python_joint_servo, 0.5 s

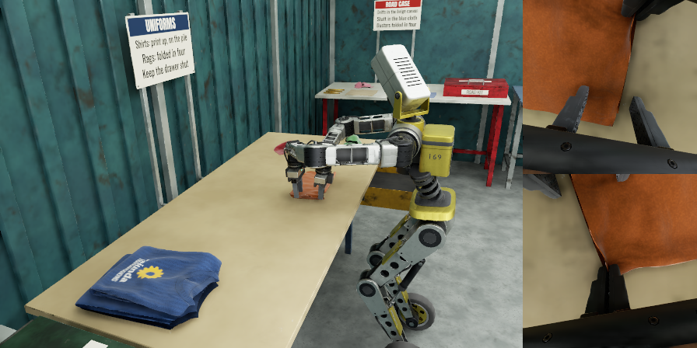R joints 85 -9 -96 82 80 -90 88, 373 108 838, 10 -10 -99, 5 -99 11, 2. L joints 92 28 -103 86 96 -79 -120, 476 111 845, -6 -3 -100, -6 100 -3, 53. Torso joints 355. Base. Camera -102 1711 1620, 40 -84 -37, -91 -41 -5
right.servo_j([1.476, -0.152, -1.684, 1.432, 1.398, -1.565, 1.540])
right.gripper.move(0.002)
left.servo_j([1.598, 0.494, -1.792, 1.507, 1.684, -1.371, -2.093])
left.gripper.move(0.053)
torso.move(0.355)
base.move(0.000, 0.000, 0.000)

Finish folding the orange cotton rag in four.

right.gripper.move(0.004)
left.servo_j([1.589, 0.492, -1.795, 1.503, 1.676, -1.363, -2.094])
